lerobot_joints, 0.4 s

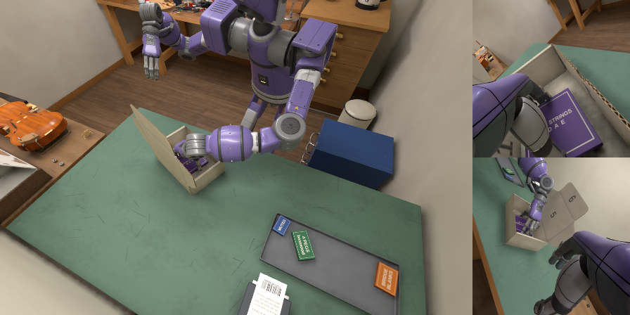R joints 15 53 58 132 95 -96 -27, 339 -363 222, 24 -5 -97, 70 70 14, 64, tips 15 7 124, 21 87 125, 4 86 126, -12 87 122. L joints 101 19 -84 75 104 -61 -55, 513 -54 28, 0 -2 -100, 19 98 -2, 96, tips 16 14 122, 21 -103 125, 4 -104 125, -13 -105 122. Torso joints 401. Base. Camera 842 401 747, -50 -34 -80, -57 82 0
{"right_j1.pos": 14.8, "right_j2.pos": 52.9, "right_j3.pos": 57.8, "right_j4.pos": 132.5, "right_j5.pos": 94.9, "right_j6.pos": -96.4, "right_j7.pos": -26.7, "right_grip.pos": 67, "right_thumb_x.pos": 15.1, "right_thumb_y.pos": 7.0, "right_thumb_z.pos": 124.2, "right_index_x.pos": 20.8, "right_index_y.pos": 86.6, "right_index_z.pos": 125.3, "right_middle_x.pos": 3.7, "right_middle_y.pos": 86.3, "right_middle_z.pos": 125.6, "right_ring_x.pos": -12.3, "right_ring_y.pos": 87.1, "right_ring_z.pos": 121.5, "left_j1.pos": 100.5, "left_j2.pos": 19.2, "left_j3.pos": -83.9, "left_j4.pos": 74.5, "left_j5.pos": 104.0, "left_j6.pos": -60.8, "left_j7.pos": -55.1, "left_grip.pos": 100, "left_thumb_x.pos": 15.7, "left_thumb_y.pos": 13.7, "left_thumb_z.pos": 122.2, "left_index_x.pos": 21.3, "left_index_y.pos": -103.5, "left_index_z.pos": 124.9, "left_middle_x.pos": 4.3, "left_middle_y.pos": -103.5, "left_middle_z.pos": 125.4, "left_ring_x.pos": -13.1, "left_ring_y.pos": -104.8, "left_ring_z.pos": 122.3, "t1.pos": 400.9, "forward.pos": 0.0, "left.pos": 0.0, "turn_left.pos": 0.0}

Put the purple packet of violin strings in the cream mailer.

{"right_j1.pos": 14.8, "right_j2.pos": 52.9, "right_j3.pos": 57.8, "right_j4.pos": 132.5, "right_j5.pos": 94.9, "right_j6.pos": -96.4, "right_j7.pos": -26.8, "right_grip.pos": 67, "right_thumb_x.pos": 15.0, "right_thumb_y.pos": 7.5, "right_thumb_z.pos": 124.3, "right_index_x.pos": 20.8, "right_index_y.pos": 86.0, "right_index_z.pos": 125.3, "right_middle_x.pos": 3.7, "right_middle_y.pos": 86.2, "right_middle_z.pos": 125.6, "right_ring_x.pos": -12.3, "right_ring_y.pos": 87.3, "right_ring_z.pos": 121.5, "left_j1.pos": 99.2, "left_j2.pos": 18.9, "left_j3.pos": -83.9, "left_j4.pos": 73.6, "left_j5.pos": 103.7, "left_j6.pos": -59.9, "left_j7.pos": -56.4, "left_grip.pos": 91, "left_thumb_x.pos": 14.1, "left_thumb_y.pos": 3.9, "left_thumb_z.pos": 124.4, "left_index_x.pos": 21.1, "left_index_y.pos": -95.7, "left_index_z.pos": 126.9, "left_middle_x.pos": 4.8, "left_middle_y.pos": -97.4, "left_middle_z.pos": 126.0, "left_ring_x.pos": -13.2, "left_ring_y.pos": -104.5, "left_ring_z.pos": 122.4, "t1.pos": 401.1, "forward.pos": -0.2, "left.pos": -0.1, "turn_left.pos": 0.0}
